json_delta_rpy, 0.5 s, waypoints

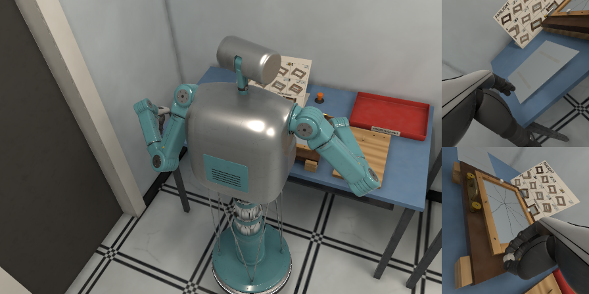R 327 -237 150, 0 1 -100, 74 67 0, 8, tips 15 33 124, 25 56 126, 6 56 125. L 151 490 195, 0 0 -100, -100 0 0, 96, tips 15 12 123, 21 -106 124, 4 -106 125. Base. Camera -904 -436 1401, 60 36 -72, 42 -90 -9

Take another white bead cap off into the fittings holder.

{"right": {"position": {"x": -8.3, "y": -96.2, "z": -29.1}, "rotation": {"roll": -0.3, "pitch": -0.2, "yaw": -21.3}, "grip": 0.00, "thumb": {"thumb_x": 3.0, "thumb_y": 19.9, "thumb_z": -7.2}, "index": {"index_x": -3.5, "index_y": -13.0, "index_z": -5.0}, "middle": {"middle_x": 0.1, "middle_y": -8.1, "middle_z": -3.4}}, "left": {"position": {"x": 0.0, "y": 0.0, "z": 0.1}}}
